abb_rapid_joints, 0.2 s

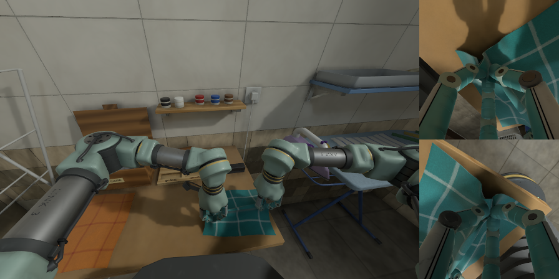R joints 93 50 -98 125 -123 102 39, 401 -218 46, 0 0 -100, -100 -9 0, 0, tips 0 -7 147, 7 6 144, -2 8 145. L joints 92 9 -95 113 -122 102 77, 373 -31 47, -1 0 -100, 100 9 -1, 2, tips 0 8 146, 6 -6 147, -8 -6 147. Torso joints 297. Base. Head -3 33. Camera 115 -7 532, 83 -5 -55, -6 -100 0
T_ROB_R: MoveAbsJ [93.1,49.8,-97.7,125.4,-123.4,102.0,38.8], vmax, fine, tool0;
T_ROB_R: g_MoveTo 0.3;
T_ROB_R: Set_thumb [0.0,-6.8,147.0];
T_ROB_R: Set_index [7.2,6.1,143.6];
T_ROB_R: Set_middle [-2.2,7.9,145.2];
T_ROB_L: MoveAbsJ [91.6,9.5,-95.0,113.0,-122.2,102.2,76.9], vmax, fine, tool0;
T_ROB_L: g_MoveTo 1.9;
T_ROB_L: Set_thumb [0.0,7.6,146.2];
T_ROB_L: Set_index [6.3,-5.9,147.2];
T_ROB_L: Set_middle [-8.4,-6.4,147.4];
Set_torso [296.9];
Set_base [0.0,0.0,0.0];
Set_head [-3.3,33.2];

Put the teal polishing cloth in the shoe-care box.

T_ROB_R: MoveAbsJ [94.7,49.9,-97.1,125.5,-122.1,103.3,38.1], vmax, fine, tool0;
T_ROB_R: g_MoveTo 28.9;
T_ROB_R: Set_thumb [0.0,19.7,128.5];
T_ROB_R: Set_index [-17.7,-10.3,122.3];
T_ROB_R: Set_middle [23.4,-14.2,119.8];
T_ROB_L: MoveAbsJ [93.0,9.6,-94.0,113.0,-120.9,103.0,76.3], vmax, fine, tool0;
T_ROB_L: g_MoveTo 35.3;
T_ROB_L: Set_thumb [0.0,-18.9,128.6];
T_ROB_L: Set_index [-25.6,14.4,117.7];
T_ROB_L: Set_middle [24.7,14.8,117.7];
Set_base [-0.1,-0.1,0.0];
